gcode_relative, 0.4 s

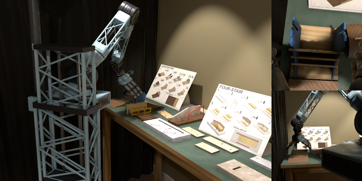R 722 -13 916, 38 -29 -88, -57 -82 3, 152, tips 0 -114 161, 30 111 164, 0 111 165, -30 111 165. Camera -1328 -897 1505, 90 37 -25, 38 -92 1

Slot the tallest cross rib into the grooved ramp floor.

G91 G1 X-22.5 Y-14.4 Z31.0 A0.5 B0.7 C15.0 S152.3
M100 (thumb) 0.0 7.3 4.9
M100 (index) 0.0 -7.6 5.4
M100 (middle) 0.0 -7.1 5.1
M100 (ring) 0.0 -6.3 4.3
